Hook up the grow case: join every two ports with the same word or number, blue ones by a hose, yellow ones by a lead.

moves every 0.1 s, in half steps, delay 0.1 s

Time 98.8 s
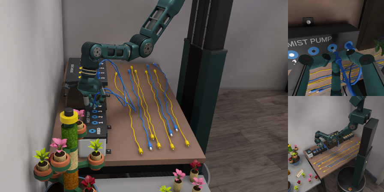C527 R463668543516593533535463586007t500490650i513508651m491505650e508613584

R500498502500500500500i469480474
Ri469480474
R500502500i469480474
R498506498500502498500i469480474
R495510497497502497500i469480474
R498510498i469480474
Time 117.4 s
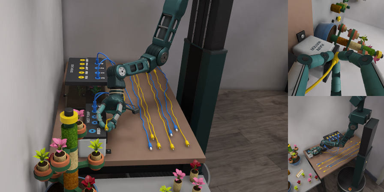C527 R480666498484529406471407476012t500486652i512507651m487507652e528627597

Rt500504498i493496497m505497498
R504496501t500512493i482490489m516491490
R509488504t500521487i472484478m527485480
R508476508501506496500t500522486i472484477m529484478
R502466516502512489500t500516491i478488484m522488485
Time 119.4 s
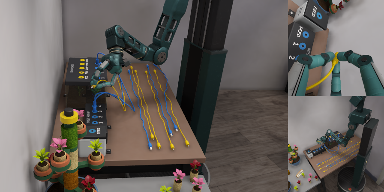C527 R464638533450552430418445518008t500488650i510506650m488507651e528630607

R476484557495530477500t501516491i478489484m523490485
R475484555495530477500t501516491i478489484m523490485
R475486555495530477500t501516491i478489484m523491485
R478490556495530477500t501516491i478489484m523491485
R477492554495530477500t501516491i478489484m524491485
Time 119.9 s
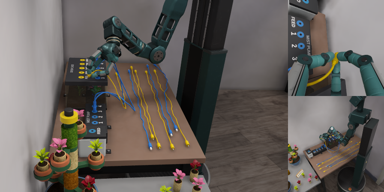C527 R458634548445560442417465543008t500488650i510506650m488507651e525629611

R479492554495530477500t501516491i478489484m524491485
R479494554495530477500t501516491i478489484m524491485
R479496554495532477500t501516491i478489484m524491485
R480498550495532477500t501516491i478489484m524491485
R480498550495530477500t501516491i477489483m524491485
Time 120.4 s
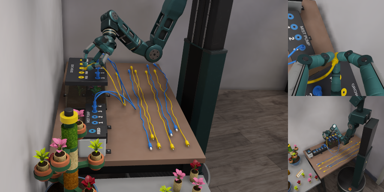C527 R452633562445570454426485566008t500488650i510506650m488507651e522629614

R482500549495530477500t501516491i477489483m524492485
R482502549495530479500t501516491i477489483m524492485
R484504547495530479500t501516491i477489483m524492485
R483504545495532477500t501515491i477489483m524492485
R485504542495532477500t501515491i477489483m524492485
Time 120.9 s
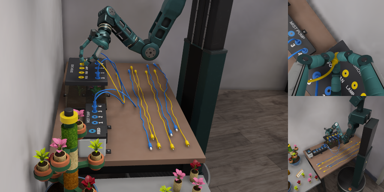C527 R447633575449579465445502584008t500488650i509505650m488507651e519628617

R485504542495530477500t501515491i477489483m524492485
R487506542495530477500t501515491i477489483m524492485
R486508540497530476500t501515491i477489483m524492485
R488508538497530476500t501515492i477489483m524492486
R487508536497530476500t501515492i477489483m524492486
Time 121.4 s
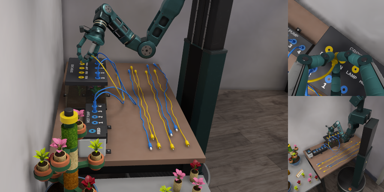C527 R444635586459588474472515595008t500488650i509505650m488507651e515627620

R487508536496530474500t501515492i477489483m524492486
R489508533494528475500t501515492i477489483m524492486
R491510531494528475500t501515492i476489483m524492486
R490510529496528474500t501515492i476489483m524492486
R490510529496528474500t501515491i476489482m524492485
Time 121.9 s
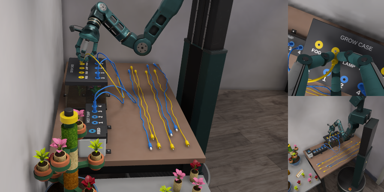C527 R441637595475595479502522598008t500487650i509505650m488507651e511624623

R492510526496526474500t501515491i476489482m524492485
R493510522496526474500t501515491i476489482m524492485
R493512522496526472500t501515492i476489482m524493485
R493512522494526473500t501515492i476489482m524493485
R493512522494526473500t501515492i476489482m525493485
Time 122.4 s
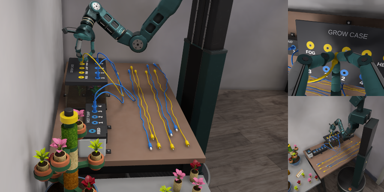C527 R440640602493598480531521593008t500488650i509505650m488507651e505621625

R494514520494526473500t501515492i476489482m524493485
R496516517494522475500t501515492i476489482m524493485
R497516513496516480500t501515492i476489482m524493485
R497510507500508490500t501515492i476489482m524493485
Rt501515492i476489482m524493485
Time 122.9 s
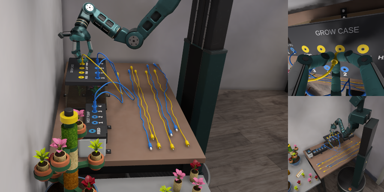C527 R439644607511596474553516583008t500487651i509505650m488507651e501618628

R500500500500500500500t501515492i476489482m524493486
R500498500t501515492i476488482m524493486
Rt501515492i475488482m525493486
R498500500498500500500t501517490i473487479m527492483
R496506501497502503500t501517490i473487478m527491482
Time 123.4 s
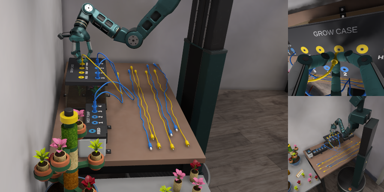C527 R438645607513596474554515583008t500487651i509505650m488507651e501618628

R496510501495502503500t501517490i473487478m528491482
R500510500t501517490i473487478m528491482
R504508499t501517490i473487478m528492482
R506508499t501517490i472487478m528492482
R503508497t501517490i472487478m528492482
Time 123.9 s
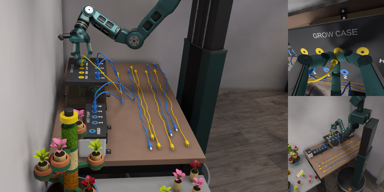C527 R438646607511595472555518582008t500488650i509505650m488507651e502619629

R500510498502500502500t501517490i472487478m528492482
R500514500t501517490i472487478m528492482
R502518500504500501500t501519489i470485475m530490480
R502524498504500501500t501522486i467484470m533488475
R503526495504500501500t501525484i465482466m536486471
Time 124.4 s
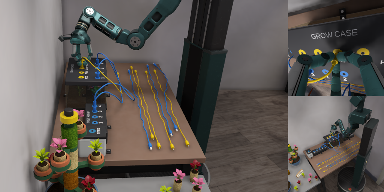C527 R438648607510596473555518582007t500488650i509505650m488507651e503620628

R503528497504500499500t501525483i465482466m536486471
R503524497t501525483i465482467m536486471
R503518497t500527482i468482472m534480470
R502506498
R500496500
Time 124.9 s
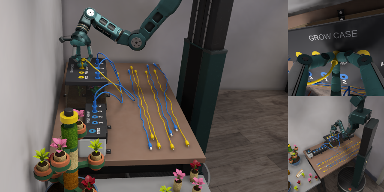C527 R438650607508597475555516582007t500488650i509505649m489507650e504620627

R500494500
Rt500526482
Rt500525484i470482473m532481472
Rt500526482i468481470m534480470
Rt500518489i477487482m524486482
